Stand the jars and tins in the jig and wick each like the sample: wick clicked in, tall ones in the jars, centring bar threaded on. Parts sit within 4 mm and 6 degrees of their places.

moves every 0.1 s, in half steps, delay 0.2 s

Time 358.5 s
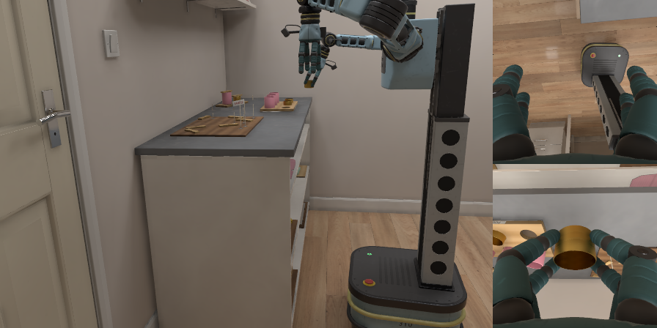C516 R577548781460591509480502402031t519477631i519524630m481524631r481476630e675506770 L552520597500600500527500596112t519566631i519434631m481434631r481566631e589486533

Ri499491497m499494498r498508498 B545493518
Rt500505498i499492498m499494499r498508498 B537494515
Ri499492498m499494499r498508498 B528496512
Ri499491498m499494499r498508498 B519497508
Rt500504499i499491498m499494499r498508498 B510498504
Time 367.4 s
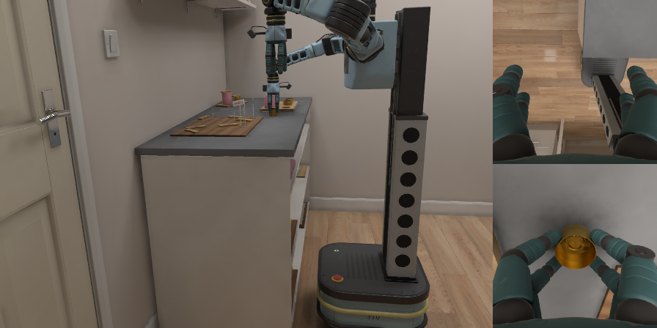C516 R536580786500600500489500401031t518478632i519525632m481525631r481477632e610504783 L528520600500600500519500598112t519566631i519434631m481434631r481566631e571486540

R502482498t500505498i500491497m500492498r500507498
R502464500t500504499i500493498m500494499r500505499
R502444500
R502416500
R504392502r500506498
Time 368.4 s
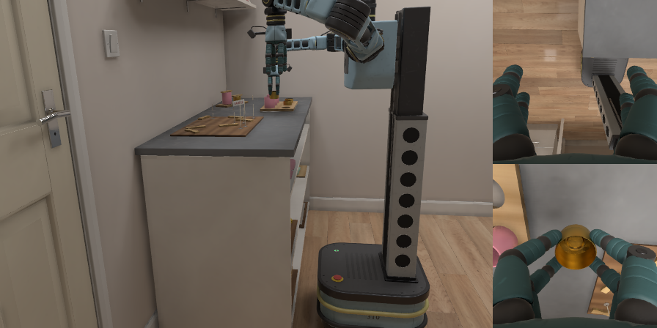C516 R538557789499600500489500401029t519479631i519524631m481524631r481478631e614501784 L528520600500600500519500598112t519566631i519434631m481434631r481566631e571486540

R561488613
R563496615
R563498611
R555498593
R541498569
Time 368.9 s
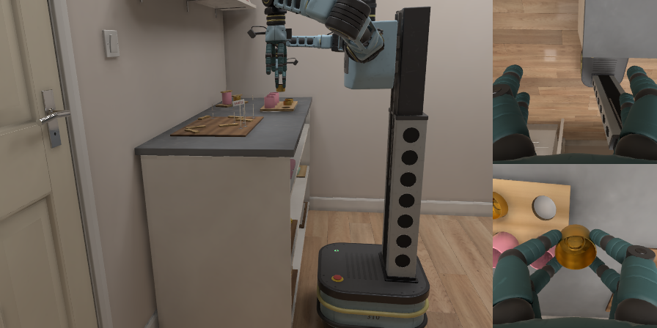C516 R549552810500600499489499401029t519478631i519524631m481524631r481478631e621501784 L528520600500600500519500598112t519566631i519434631m481434631r481566631e571486540

R525500542502500498500
R512500521
Rt500505499i500492498m500492498r500507498
Rt500504499i500493498m500494498r500505498
R502498498
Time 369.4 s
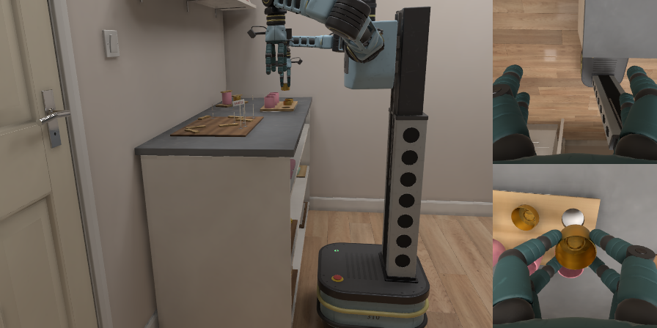C516 R555552822500600499489499401029t519478631i519524631m481524631r481478631e621502784 L528520600500600500519500598112t519566631i519434631m481434631r481566631e571486540

hold
R502500498m500494499r500506499
R502510498
R502526498
R502554500
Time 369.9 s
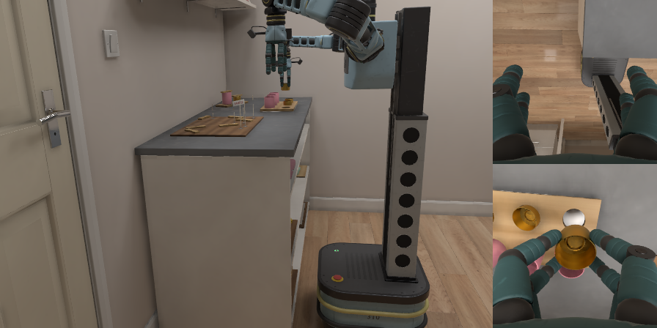C516 R555553822500600500489500401030t519478631i519524631m481524631r481477631e621502784 L528520600500600500519500598112t519566631i519434631m481434631r481566631e571486540

R502576500
R504590500
R504588500t500505499i500492498m500493498r500507498
R502570498i500491498m500492498r500508498
R502548498t500506499i500490497m500491498
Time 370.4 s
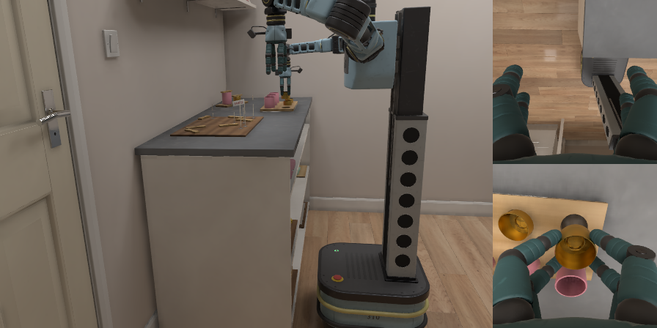C516 R555566822501600500489500401030t519478631i519524631m481524631r481477631e621503784 L528520600500600500519500598112t519566631i519434631m481434631r481566631e571486540

hold
Rt500505499i501492498m501493498r501507498
Rt500504499i501494498m501495499r501506499
hold
Rr501506499
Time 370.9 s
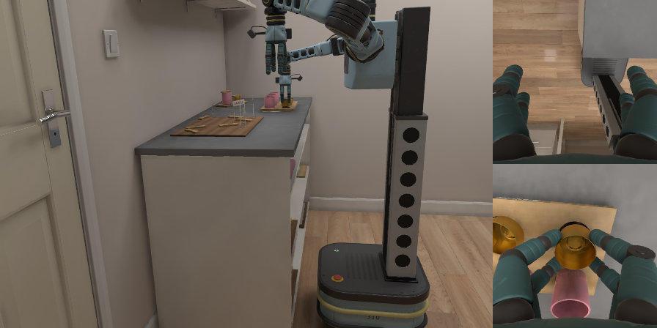C516 R555574822501600500489500401029t519478631i519524631m481523631r481477631e620505784 L528520600500600500519500598112t519566631i519434631m481434631r481566631e571486540

Ri501493498m501494498
R500502498
R500504498
R500508498
R500510500
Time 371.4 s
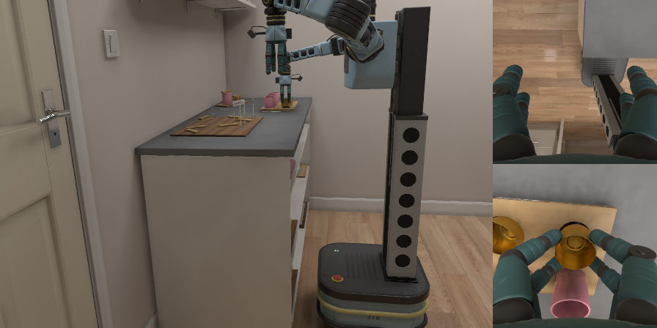C516 R555574822500600500489500401030t519478631i519524631m481524631r481477631e620505784 L528520600500600500519500598112t519566631i519434631m481434631r481566631e571486540

R502514500
R502516498
R502518498
R500516498
R500512498
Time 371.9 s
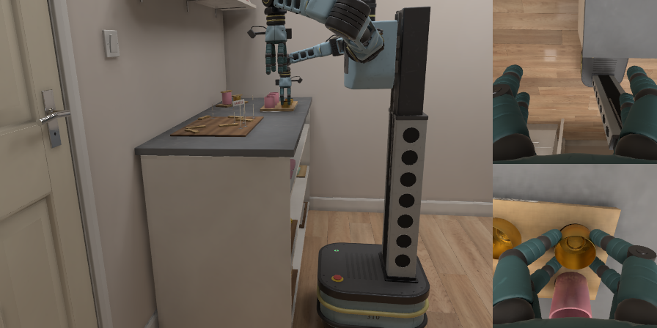C516 R555577822500600500489500401030t519478631i519524631m481524631r481477631e619505784 L528520600500600500519500598112t519566631i519434631m481434631r481566631e571486540

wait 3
Rt500503499i501496499m501496499r501504499
Rt500501500i500499500m500499500r500501500
R502498498t500498500i500502500m500502500r500498500
Rt500496500i500504500m500504500r500496500
Rt500492500i500507500m500507500r500493500
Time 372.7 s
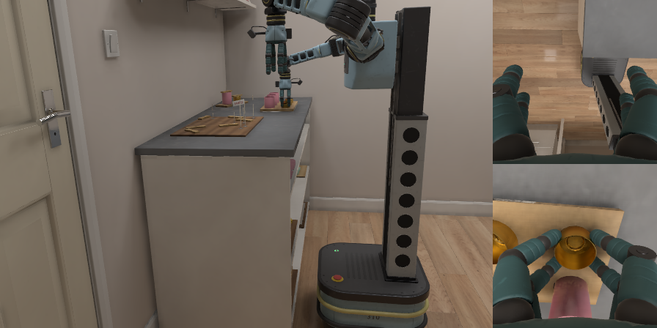C516 R555579822500600500489500401030t519478631i519524631m481524631r481477631e619505784 L528520600500600500519500598112t519566631i519434631m481434631r481566631e571486540

Rt500490500i500509500m500510500r500491500
Rt500493500i500505500m500506500
Rr500496500
hold
hold
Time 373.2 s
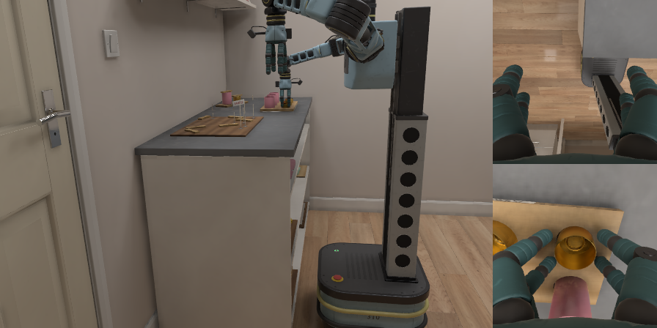C516 R555579822500600500489500401049t519467631i519533631m481533631r481468631e619505784 L528520600500600500519500598112t519566631i519434631m481434631r481566631e571486540

R502496498
R502486498
R502468498
R500440498
R500412498
R500388496
R497376490
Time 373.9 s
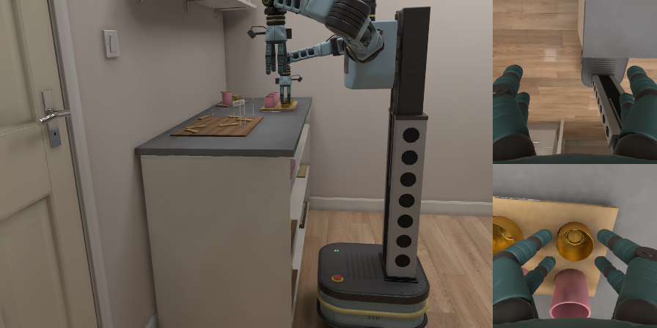C516 R555573822500600500489500401049t519467631i519533631m481533631r481467631e620505784 L528520600500600500519500598112t519566631i519434631m481434631r481566631e571486540

R490380475
R480398454
R466426427500498500500
R453452404
R445474385
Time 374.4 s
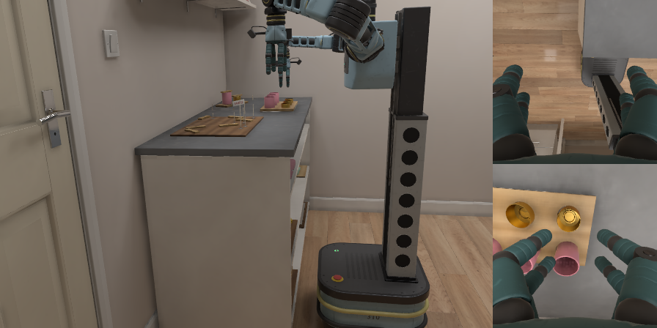C516 R553551818500600500489500401049t519467631i519533631m481533631r481467631e622502784 L528520600500600500519500598112t519566631i519434631m481434631r481566631e571486540

R440488377498496498500
R438496373
R438498373e454486494
R438500373498498500500
R440498373498498502500
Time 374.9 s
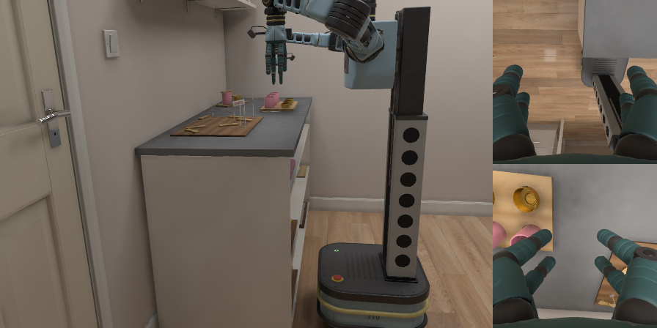C516 R543546798500600501491501400049t519467631i519533631m481533631r481467631e617501784 L528520600500600500519500598112t519566631i519434631m481434631r481566631e571486540

R440500371
R440500371498496502500
R438500371
R438500371498496500500
R438500373e413482465
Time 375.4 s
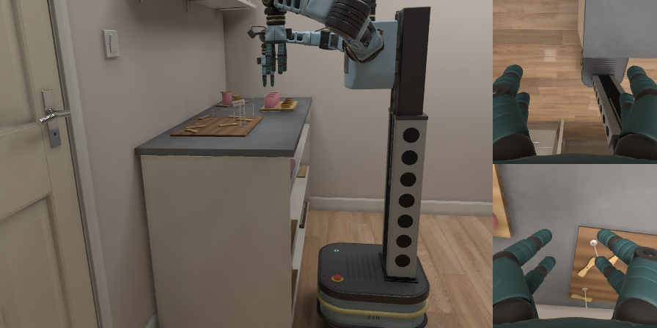C516 R529546769500600501493501400049t519467631i519533631m481533631r481467631e606498782 L528520600500600500519500598112t519566631i519434631m481434631r481566631e571486540

R440500373
R440500373498498502500
R440498373
R440500373498496502500
R440498375
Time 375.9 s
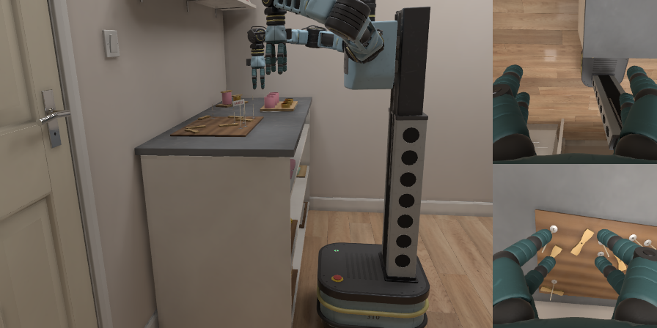C516 R516546743501600500494500400049t519467631i519533631m481533631r481467631e588495775 L528520600500600500519500598112t519566631i519434631m481434631r481566631e571486540

R440500375500496502500
R440500375
R440500373
R440500375500498502500
R441500379
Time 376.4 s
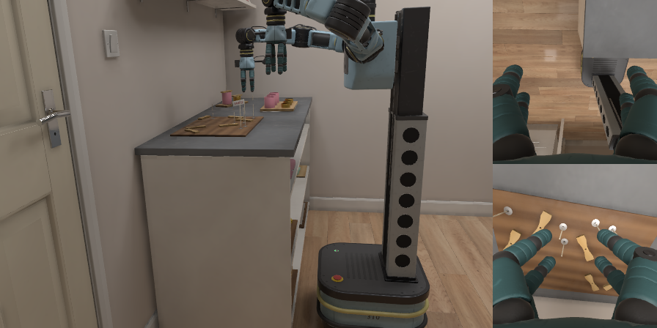C516 R505546720501600500496500400049t519467631i519533631m481533631r481467631e570494760 L528520600500600500519500598112t519566631i519434631m481434631r481566631e571486540

R447500389498498502500
R459500412498498502500
R473500440
hold
hold
